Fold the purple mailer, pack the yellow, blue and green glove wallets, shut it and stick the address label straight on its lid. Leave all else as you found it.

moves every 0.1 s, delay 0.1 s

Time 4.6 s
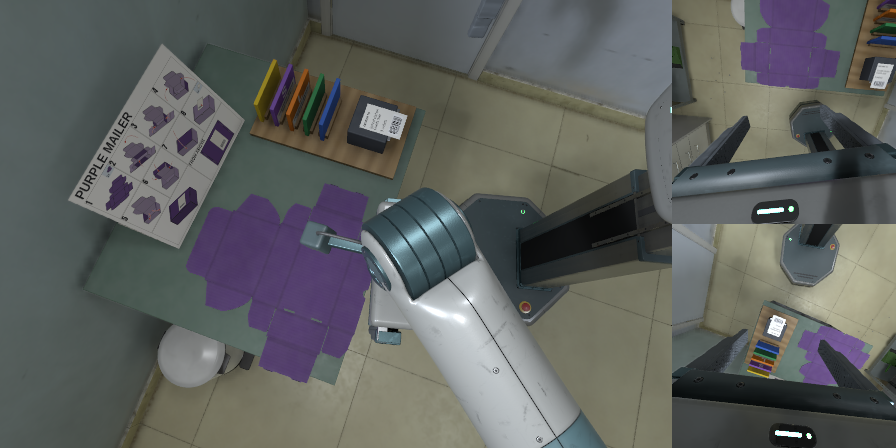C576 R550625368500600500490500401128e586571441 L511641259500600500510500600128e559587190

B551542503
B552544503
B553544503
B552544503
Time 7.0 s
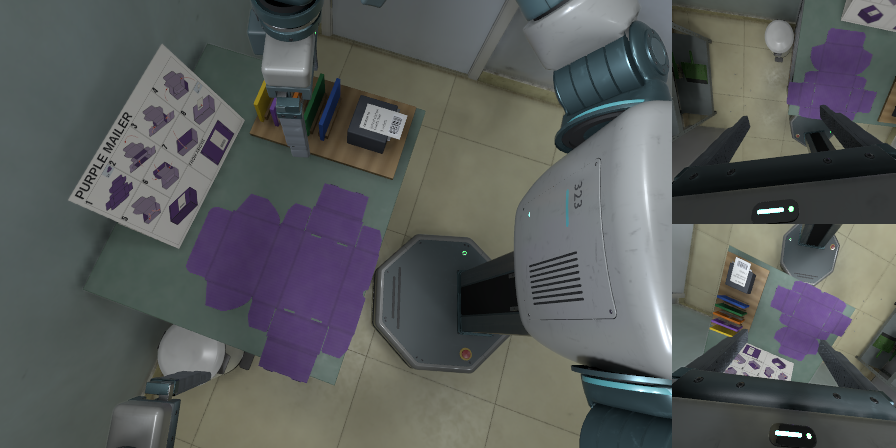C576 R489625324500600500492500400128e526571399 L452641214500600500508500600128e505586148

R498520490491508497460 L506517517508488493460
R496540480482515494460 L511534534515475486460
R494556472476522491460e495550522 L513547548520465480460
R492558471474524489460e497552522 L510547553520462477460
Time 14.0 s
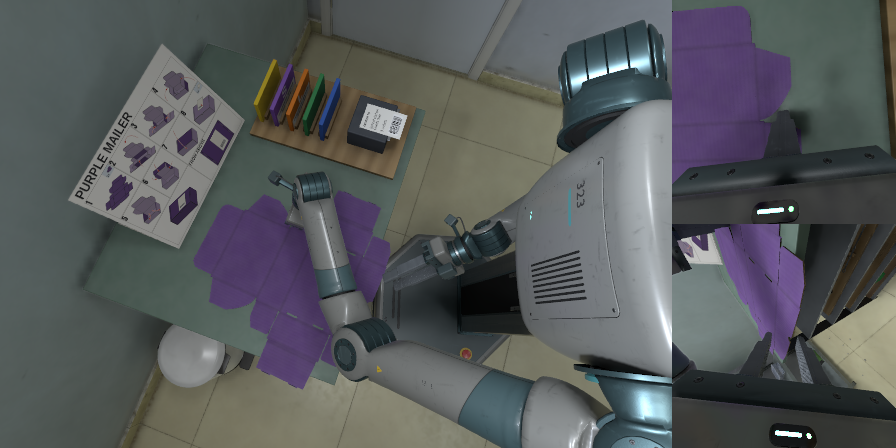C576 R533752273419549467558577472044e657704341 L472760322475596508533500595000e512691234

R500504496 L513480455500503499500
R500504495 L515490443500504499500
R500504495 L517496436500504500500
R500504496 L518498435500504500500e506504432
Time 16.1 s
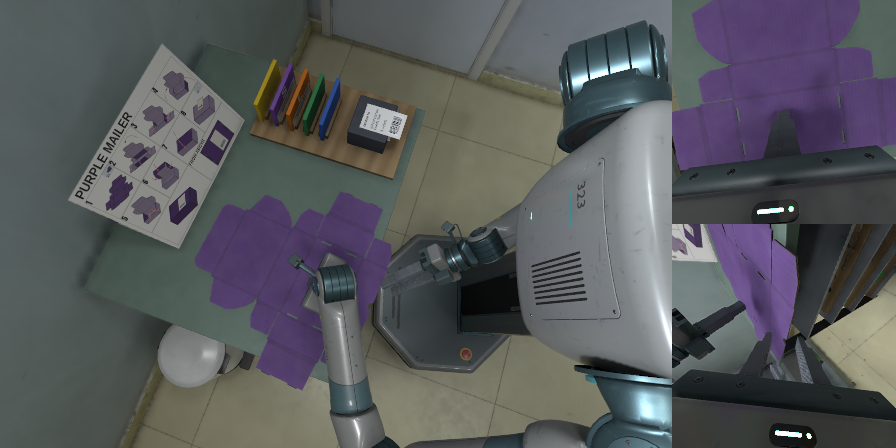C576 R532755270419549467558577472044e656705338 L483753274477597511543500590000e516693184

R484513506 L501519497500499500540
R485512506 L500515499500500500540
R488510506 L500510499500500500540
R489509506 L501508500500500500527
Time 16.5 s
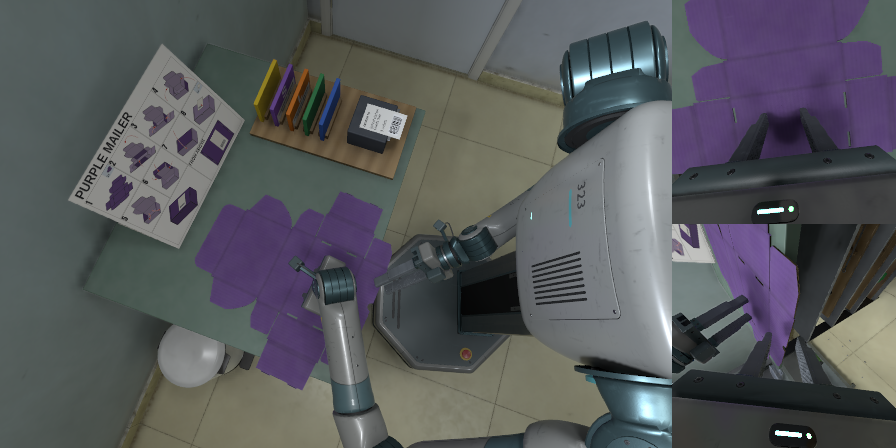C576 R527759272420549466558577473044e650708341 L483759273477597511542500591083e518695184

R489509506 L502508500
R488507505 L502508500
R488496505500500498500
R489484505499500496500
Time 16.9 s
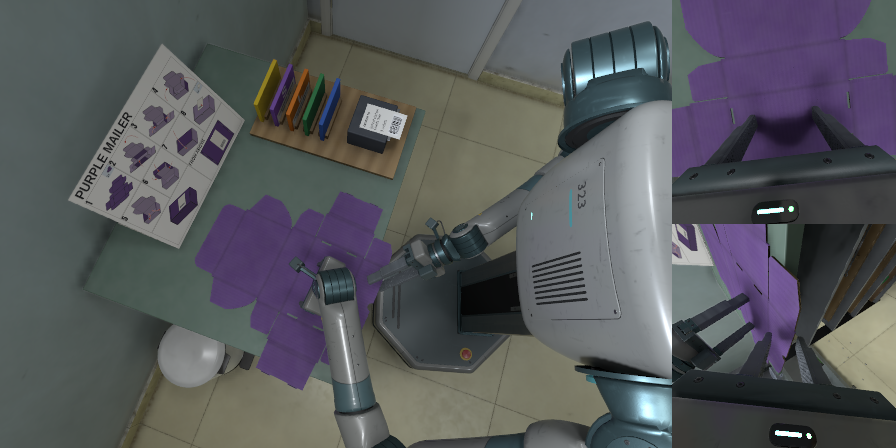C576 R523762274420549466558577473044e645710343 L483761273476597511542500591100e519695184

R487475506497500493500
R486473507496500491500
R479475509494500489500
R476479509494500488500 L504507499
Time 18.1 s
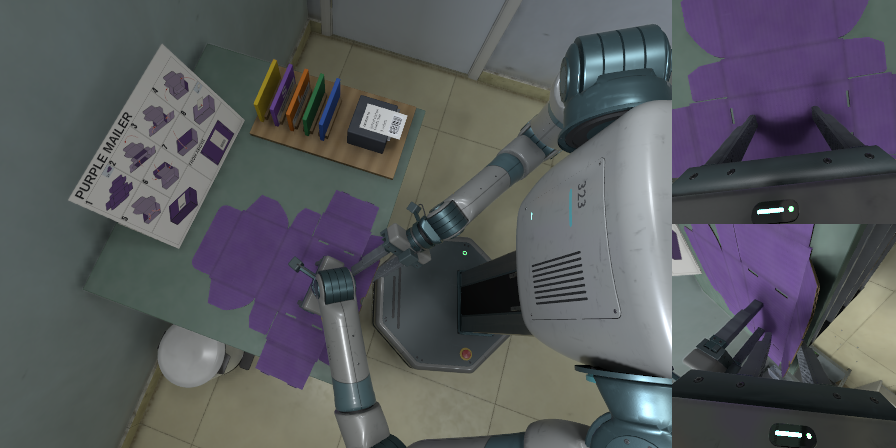C576 R515752278431561461572561468024e627716358 L483760274475596511541500591071e519696184

R505507499 L513449483502500497483e491482476
R504506500499500501500 L510430466509497495500e498474451
R504502499 L501428448516493492500e509466427
R503486500498499499500 L493435431522490489500
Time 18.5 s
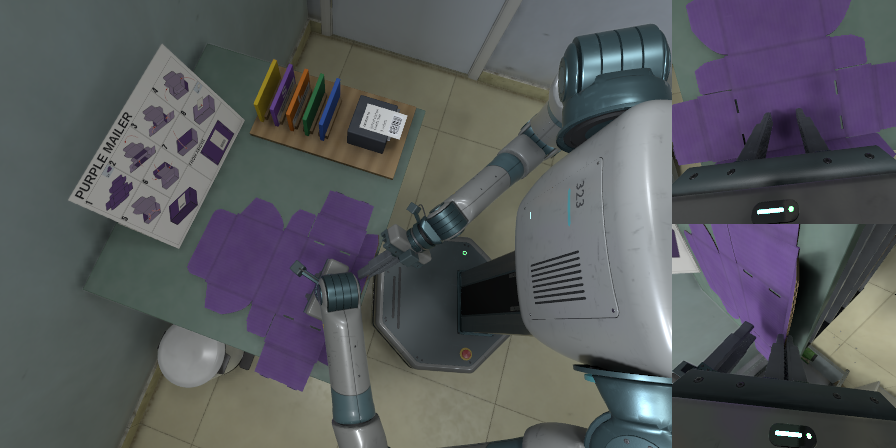C576 R515753278430560461571563469002e628715358 L485745267479596516540494592044e518688171

R500467501497498498500 L488438423525488488500
R494456505494492498500 L486440420527488487500
R490457509490486498500 L485440420527487487500
R486463514487480497500 L484441422528487487500
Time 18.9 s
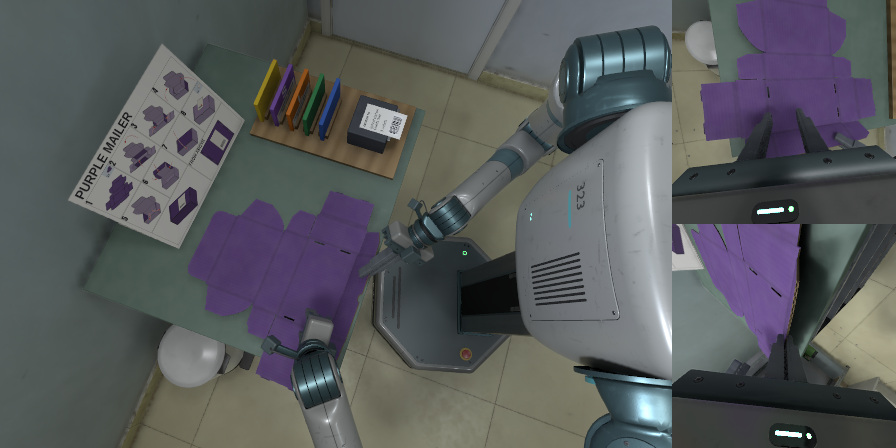C576 R515743278433560456574561470002e620714368 L481726242489591540525463590044e531672138

R484466517485478497500 L482446426529486486500
R483468518485477496500 L478466437533485484500
R483470518485478496500 L472488450538483483500
R485474517487481496500 L471508465538482483500
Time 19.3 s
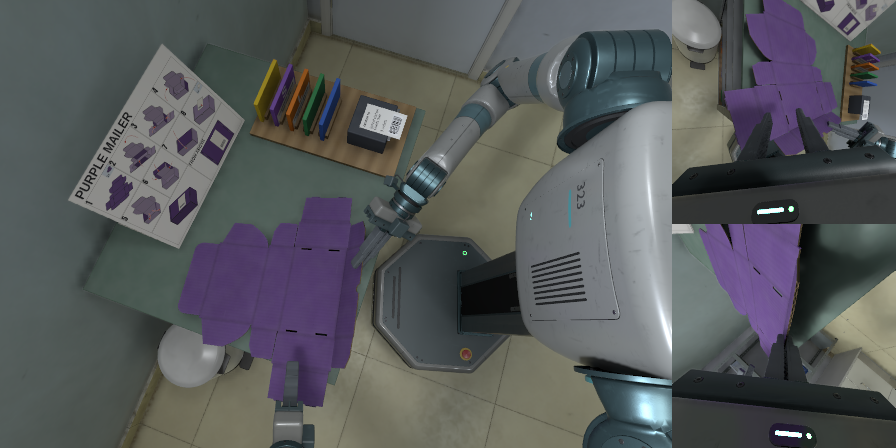C576 R510732283450552431582555481002e594700398 L474710219496574567502433574044e546660122

R487478515489485497500 L472519477534483485500
R489481512491487497500 L475523486530485487500
R491484511492489498500 L479524490526487488500
R492488510 L487517494518491492500
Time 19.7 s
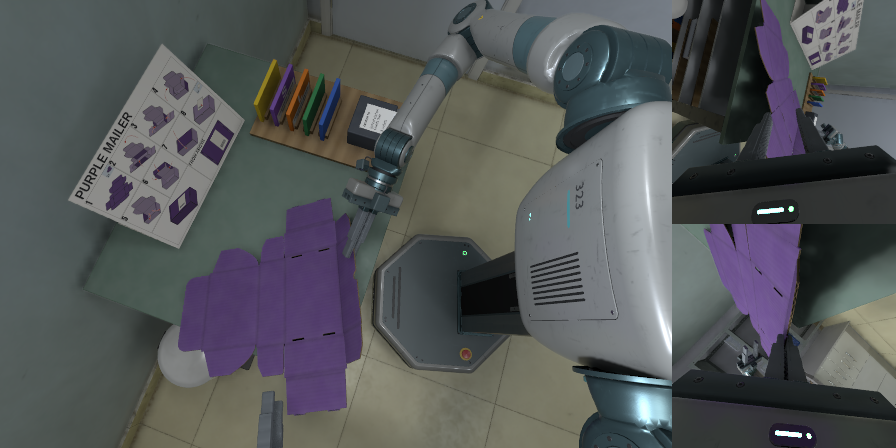C576 R505725287466543417586550491002e575682414 L464716211493543590475412540044e550673128

R495494507497497499500 L494509497
L499501500503498499500
hold
hold
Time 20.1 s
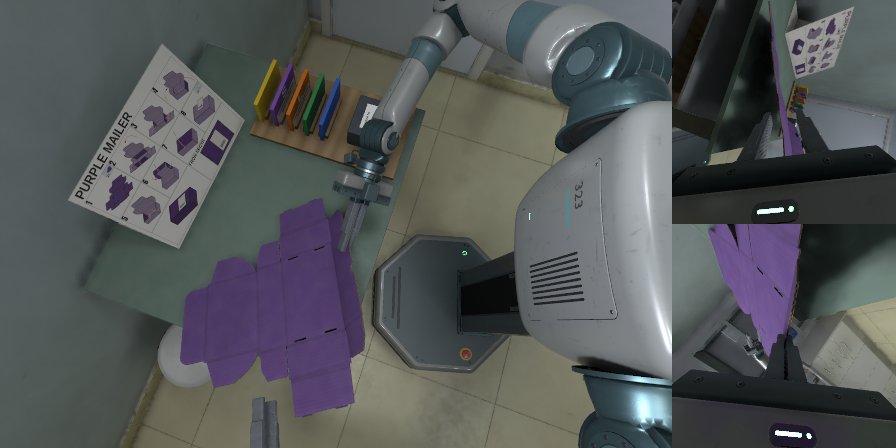C576 R504723289470541414587549493002e571677416 L462720210489533594468409528044e550677130

hold
hold
L500500501
L500500502
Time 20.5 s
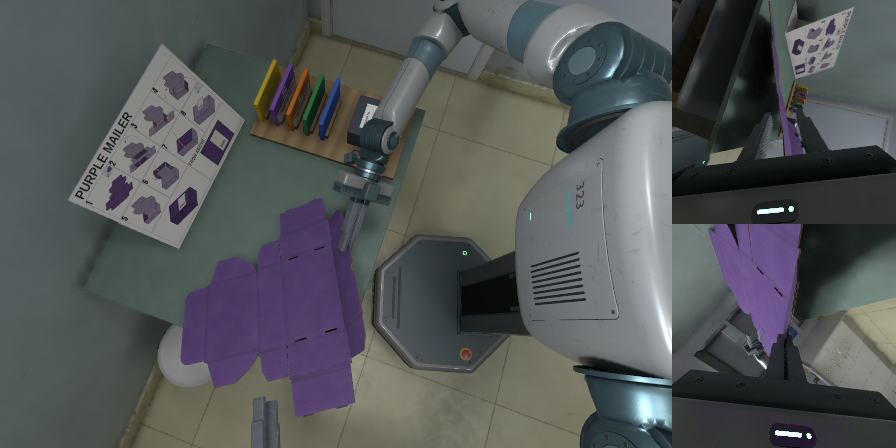C576 R504723289470541414587549493002e570677416 L462720210489533594468409528044e550677131

hold
hold
L501499501
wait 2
L504507516500502499500
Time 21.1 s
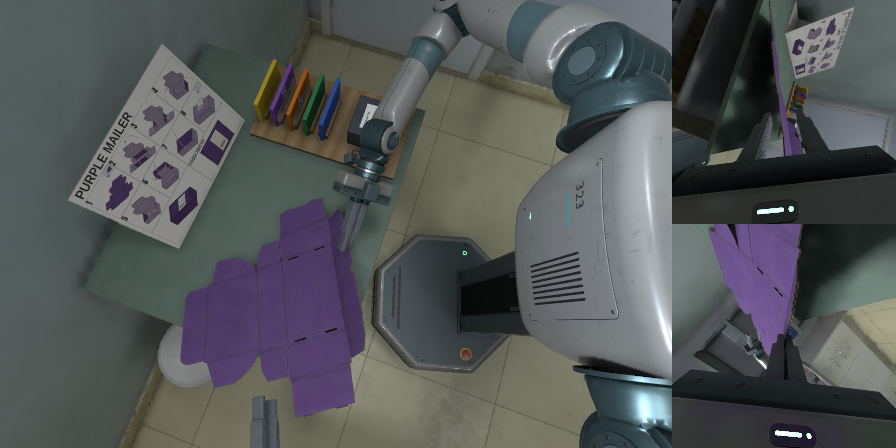C576 R504723289470541414587549493002e570677416 L461720210489533594468410528044e550677131

L506515531500505497500
L505520545502510496500
L500519549504514495500
L497519551505517494500
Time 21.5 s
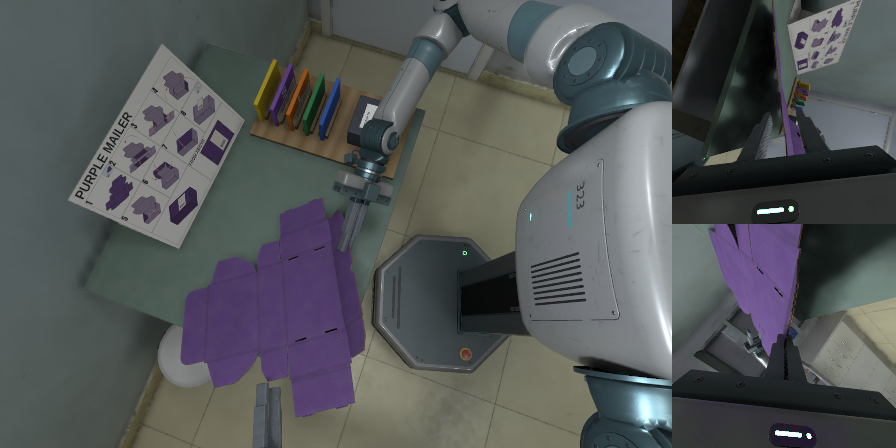C576 R504723289470541414587549493002e570677416 L463725220497532595467410529044e543683139

L495518551506517494500
L496517551506518495500
L496516548506517495500
L498510535504512497500
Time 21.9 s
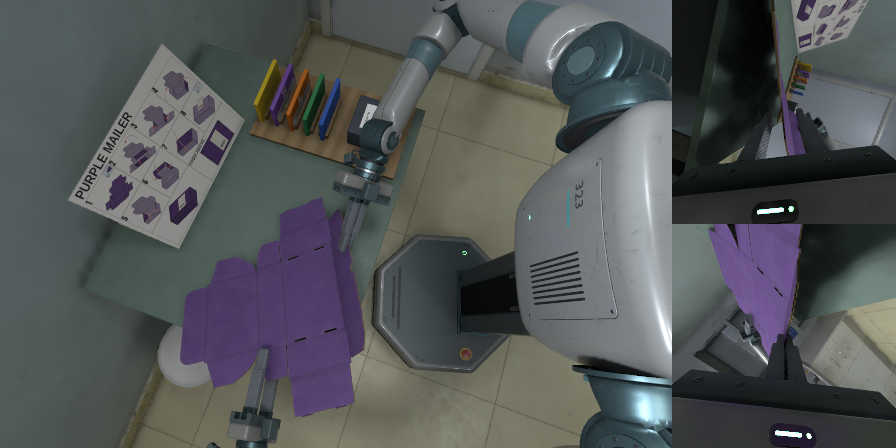C576 R503723289470541414587549493002e570677416 L462732237518524595467410529044e527689159

L500505519502506498500
hold
hold
hold
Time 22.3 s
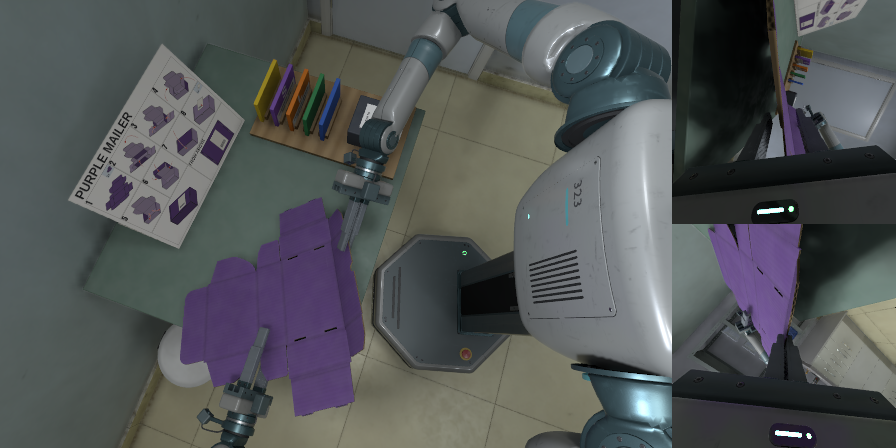C576 R504723290470541414587549493002e571677416 L461734244527521594467410529044e522690166

hold
hold
L500499500500500500460
L501499500500500500460
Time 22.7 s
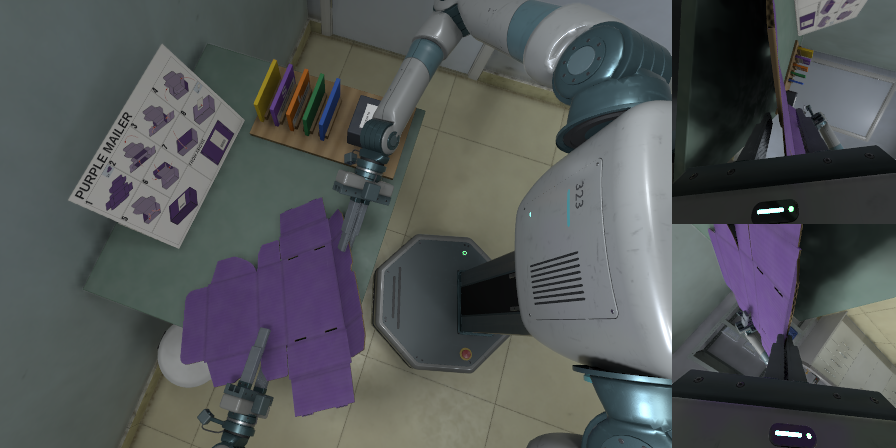C576 R504723289470541414587549493002e571677416 L461734244527521594467410529044e522690166

L501498500500500500460
L501499500500500500489
hold
hold
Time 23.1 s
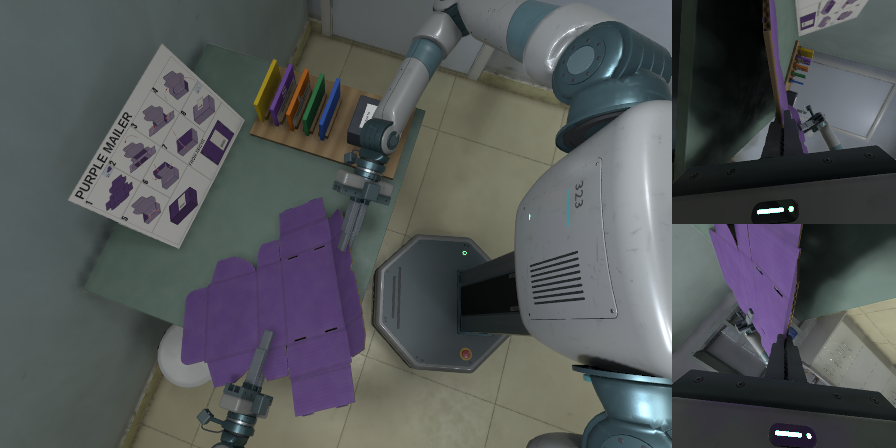C576 R504723289470541414587550493002e571677416 L461734244527521594467411530002e522689166

R501499499500500499500 L501498500500500501500
R500500499501500498500 L498498502500503507500e491495504
R497501498503500496500 L494497504500506515500
R495504497505500494500 L490497506501510523500
R492507497506500493500 L488498507501511529500
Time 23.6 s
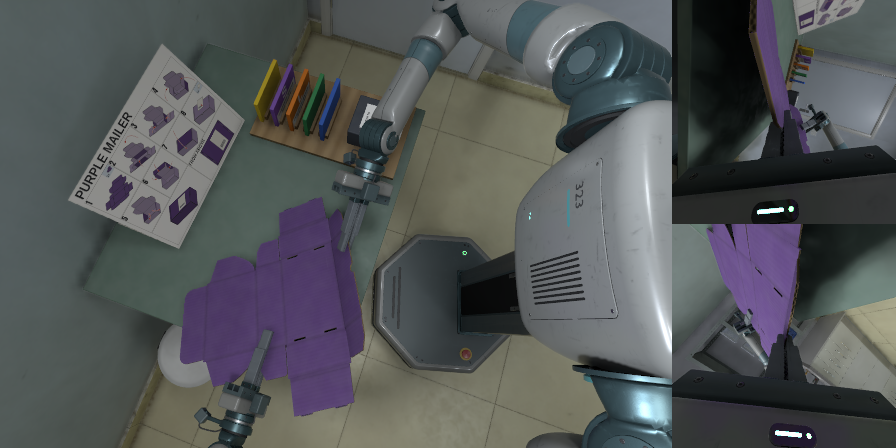C576 R503723289471543415588547494002e569677415 L460734245529524593476408531002e519688168

R491510497507500491500 L488500508501513534500
R490512497508500491500 L488502509501514537500
R490514496509501490500 L489504510502515540500
R489517495509502489500 L490506510503515542500
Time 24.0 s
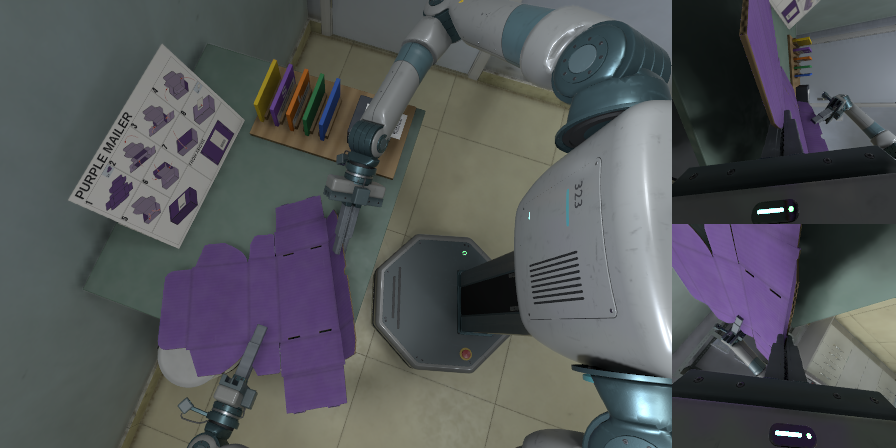C576 R500727288477553419592539499002e563679412 L455734248532533589517406529002e514685172

R489520495509503488500 L491509510503514544500e497499503
R488522494509504488500 L493512509504514544500
R488523493509505488500 L494514509505513544500
R488524493509505488500 L495517508506512544500
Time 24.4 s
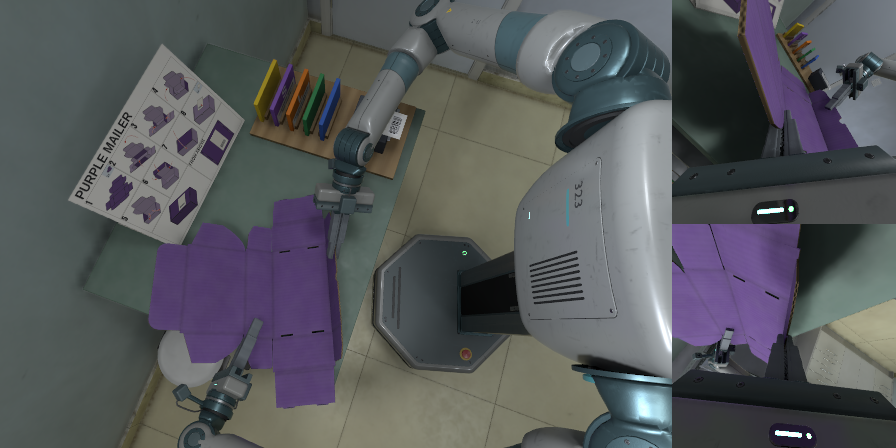C576 R496734287483564425597526500002e555682406 L452737251528543586563425518002e514686173

R488525494509506488500 L497519507507511543500
R488525494508506488500 L498520506507510541500
R489525494508506489500 L499521506507509537500
R490523495507507490500 L499521505507508534500
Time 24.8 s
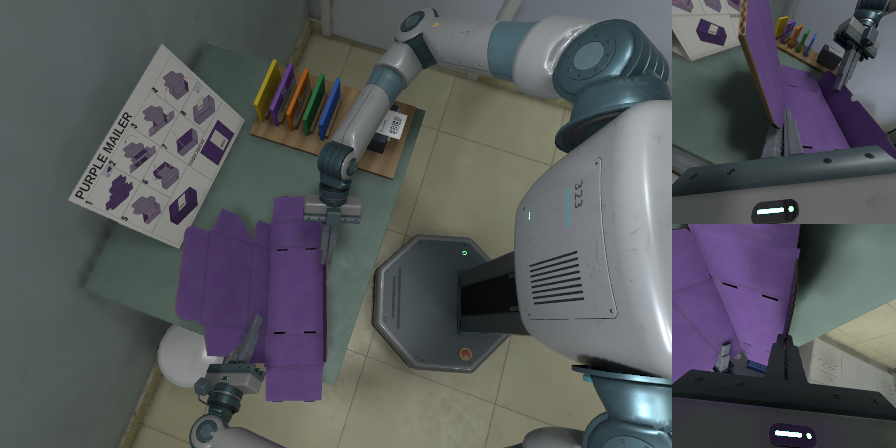C576 R492742285490574433599511497002e547685398 L451744253517547587593462502002e519691173

R491521495506506491500 L499519504507506530500
R493518496505506492500 L500518503506505526500
R495512497 L501512502504503517500
hold
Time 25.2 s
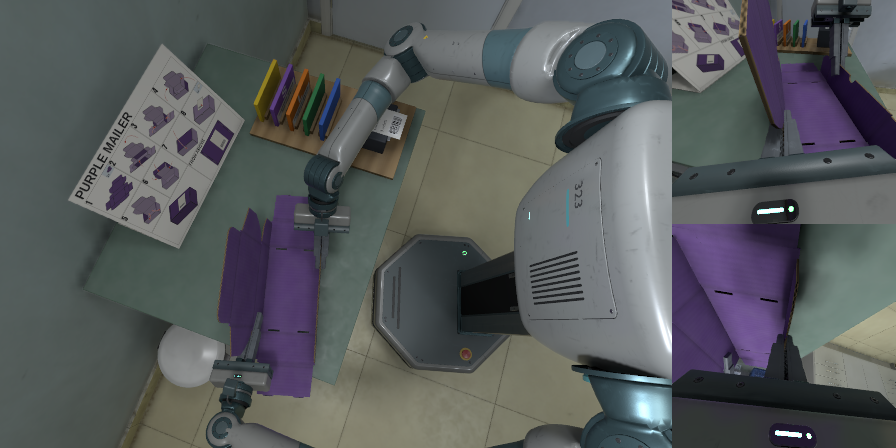C576 R489750284495579439600501492002e543687392 L450751254509543590600495492002e523696176

L501501501501500503500
L502500500
hold
hold
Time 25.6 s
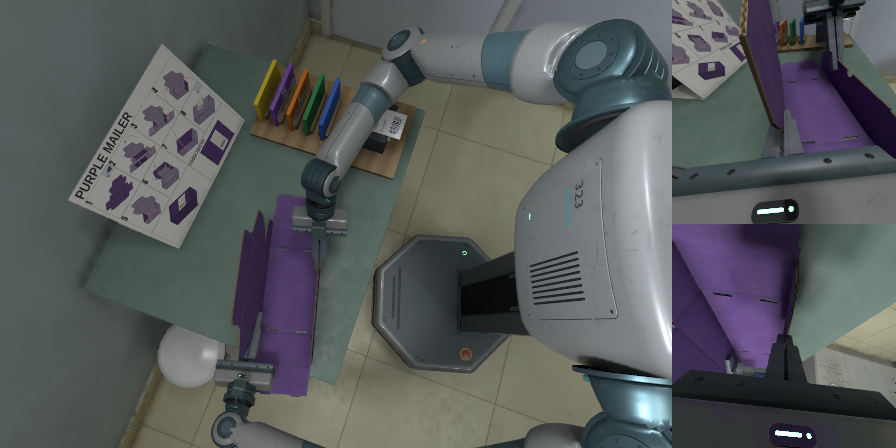C576 R488751284495580440600500491002e542687392 L450752255508543590600500491002e524696176

R488501499497500500540
R476503498495500501540
R466506499495499501530
R466507500497500501500
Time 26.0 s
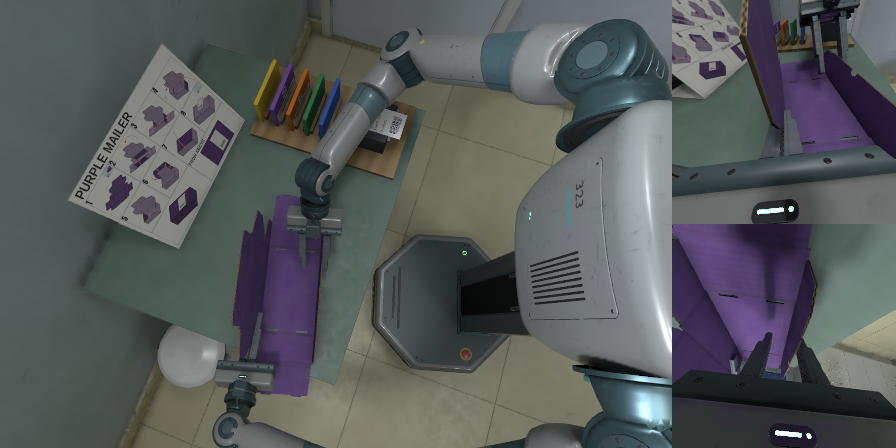C576 R482751283495577437600500492045e540687390 L450752254507543590600500493002e524696175

R475506501
R488503502500501503500
R511496508501501514500
R530490516502501526500
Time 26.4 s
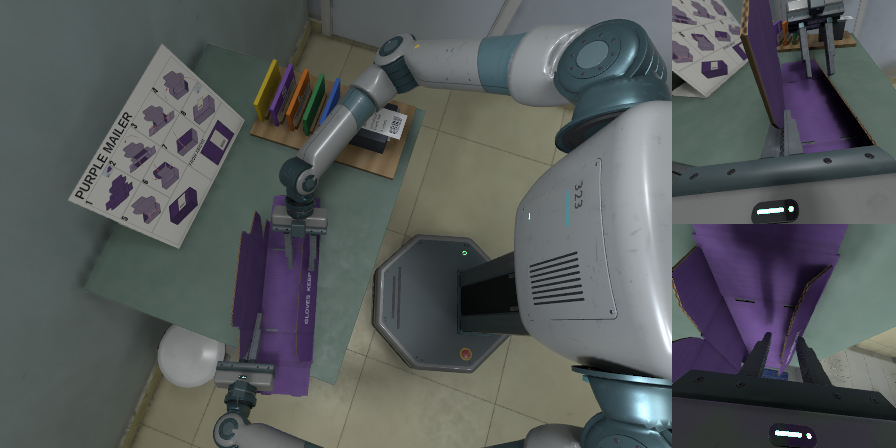C576 R477753284493577436600502492044e539687389 L449752254506543590600500494002e525697175

R540492530502500534500
R539497542501500533500
R527502553500500524500
R514504555
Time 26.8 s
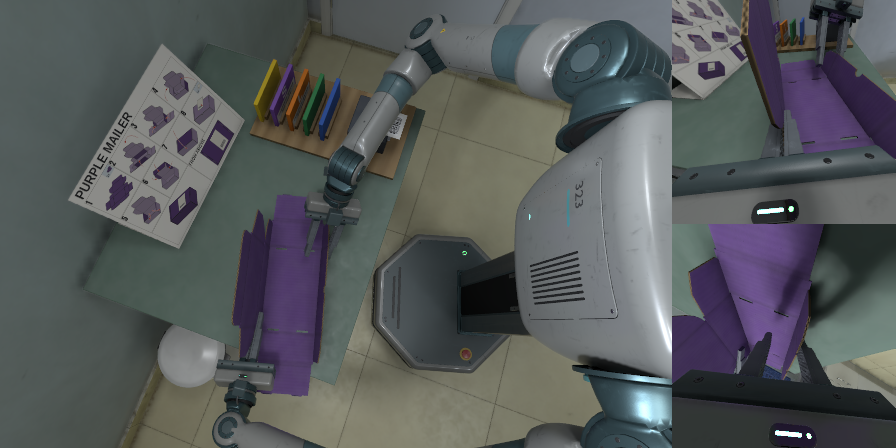C576 R489751296466571439593537492044e562687404 L450751255508542590600500492002e524696176

R494499542
R478491522
R469486500
R468485486
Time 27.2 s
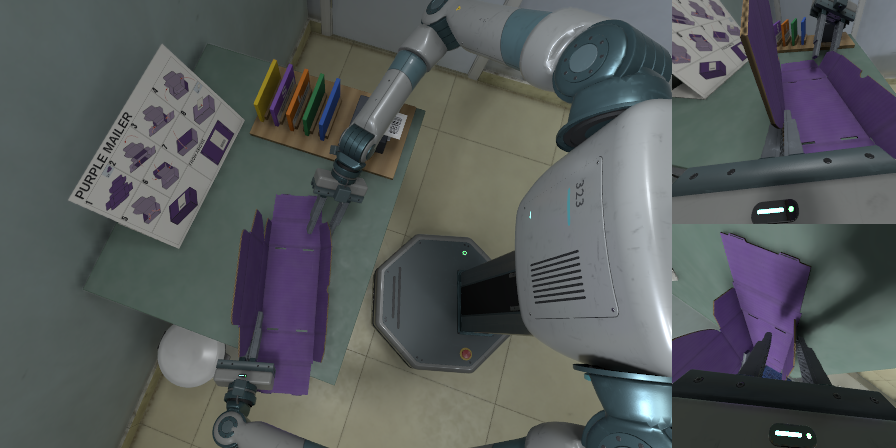C576 R485750307464570438591541492044e562680411 L449752255506542590600500493002e524697176

R475486474
R484489466
R496493462
R506499460
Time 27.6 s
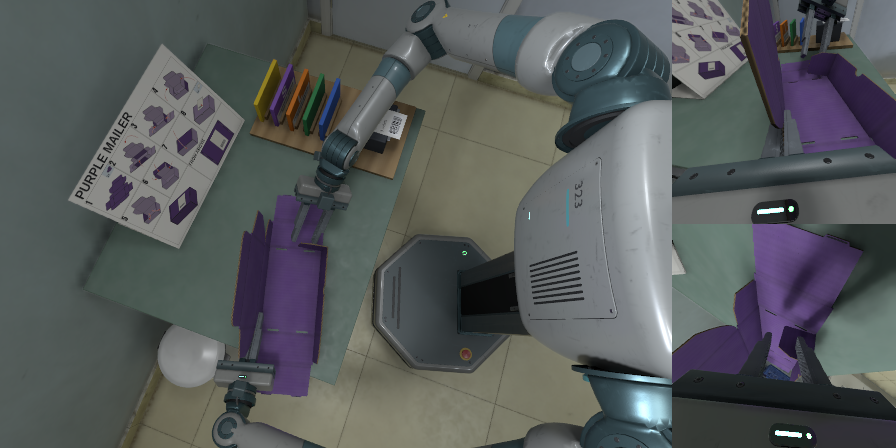C576 R477747297464570438591540492044e555684404 L450752255508542590600499491002e524696176

R516505464
R522509469
R519508480
R510504492
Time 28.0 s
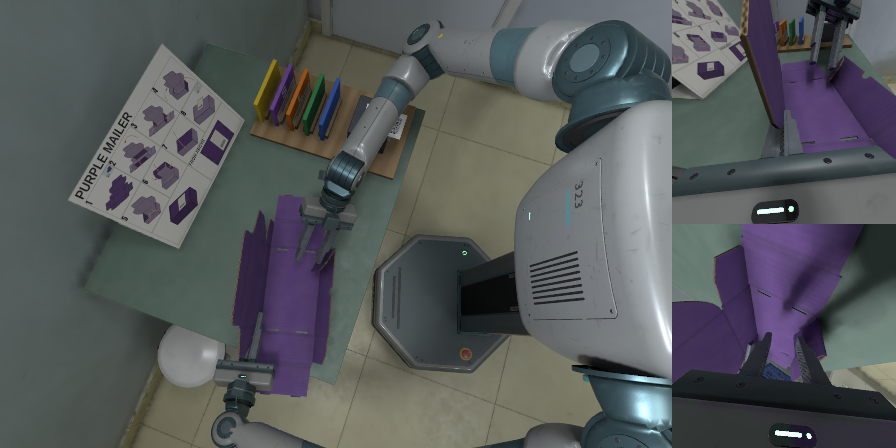C576 R483749286464570439591541492044e556691397 L450752254508543590600499491002e524696176

R491496513
R477492532
R474495549500500499500e492469527
R480502557500500497500e495467530
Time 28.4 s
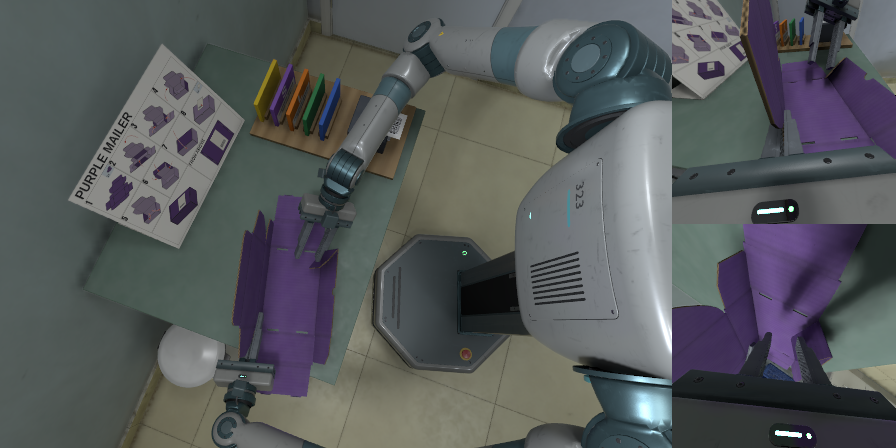C576 R478748294464570438591540492044e554686402 L450752254508542590600499491002e524696176

R484507556500500489500e492470523 Le497498499
R484508552500500482500e486478511
R479508545499500474500e474485496
R474508539498500470500
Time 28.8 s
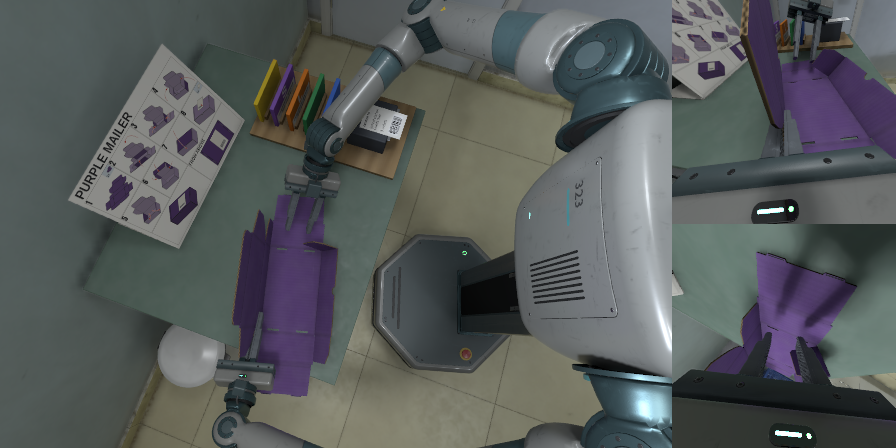C576 R472751313476575438597524492044e551678407 L450752255508542590600500492002e524696175

R466505526498500474500
R460502512498500483500
R465501487
R478501465
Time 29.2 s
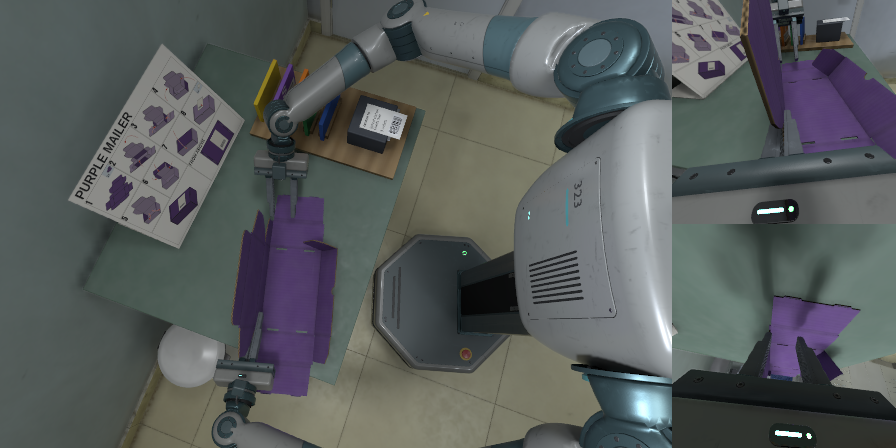C576 R460753319494576435600500492044e538677398 L450752255508542590600499492002e524696175

R502500461
R523499472501502500500
R534499482501507500500e517501515
R537499481501514500500
